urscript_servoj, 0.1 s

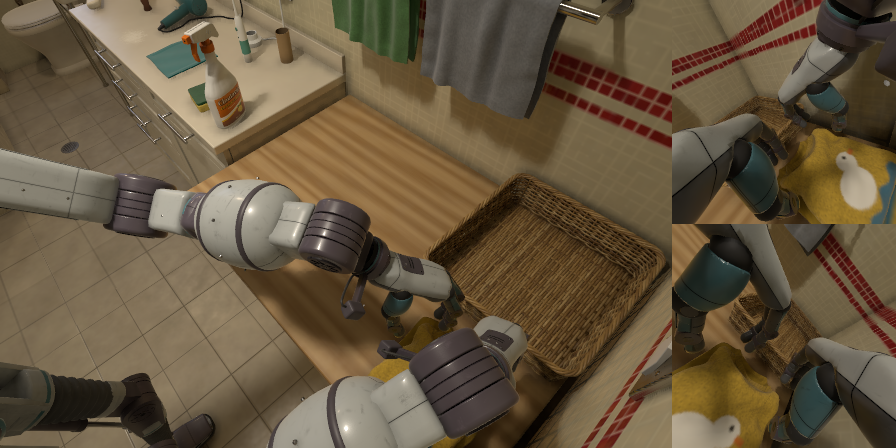R joints 27 14 15 106 17 -87 -31, 666 -429 124, 4 -23 -97, 96 26 -2, 57, tips 21 20 153, 30 97 155, 6 97 155. L joints 51 -1 -56 88 18 -73 41, 643 -300 122, -5 -19 -98, -91 41 -3, 56, tips 21 -20 153, 30 -96 155, 6 -97 155. Torso joints 550. Base. Camera 404 -467 771, 30 53 -79, 82 -57 -7
servoj([0.4672, 0.2481, 0.2676, 1.8474, 0.2989, -1.5156, -0.5351]) # right
rq_move(134) # right
set_thumb([0.021, 0.020, 0.153]) # right
set_index([0.030, 0.097, 0.155]) # right
set_middle([0.006, 0.097, 0.155]) # right
servoj([0.8918, -0.0159, -0.9823, 1.5419, 0.3103, -1.2775, 0.7216]) # left
rq_move(134) # left
set_thumb([0.021, -0.020, 0.153]) # left
set_index([0.030, -0.096, 0.155]) # left
set_middle([0.006, -0.097, 0.155]) # left
set_torso([0.550])
set_base([0.000, 0.000, 0.0000])

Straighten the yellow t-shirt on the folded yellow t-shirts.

servoj([0.4476, 0.2532, 0.2801, 1.8763, 0.3104, -1.5301, -0.5350]) # right
rq_move(133) # right
set_thumb([0.021, 0.019, 0.153]) # right
servoj([0.8796, -0.0078, -0.9862, 1.5779, 0.3027, -1.3004, 0.7316]) # left
set_base([0.000, 0.000, -0.0003])
